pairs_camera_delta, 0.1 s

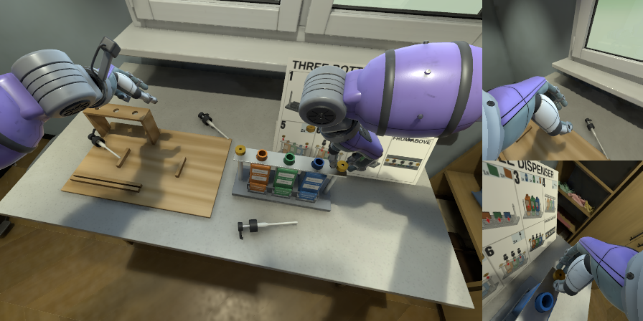R 232 8 504, 1 59 81, 100 2 -2, 22, tips 16 26 124, 24 63 126, 6 63 125, -10 43 56. L -220 -154 516, 46 12 88, 67 60 -43, 34, tips 15 -22 125, 24 -71 125, 7 -71 125, -10 -40 66. Base. Head 3 54. Camera 572, 0 -58 -81

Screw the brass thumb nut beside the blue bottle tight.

R: position x=+0 y=-5 z=-7 rotation rx=+0.0 ry=-11.5 rz=-15.1 grip=+7 thumb thumb_x=+0 thumb_y=-5 thumb_z=+0 index index_x=-1 index_y=+4 index_z=-1 middle middle_x=+0 middle_y=+5 middle_z=+0 ring ring_x=+0 ring_y=+0 ring_z=+0 | L: position x=+0 y=+0 z=+0 grip=+1 thumb thumb_x=+0 thumb_y=+0 thumb_z=+0 index index_x=+0 index_y=+0 index_z=+0 ring ring_x=+0 ring_y=+0 ring_z=+0 | base forward=+0 left=+0 turn_left=+0.0 | head pan=-0.1 tilt=-0.1
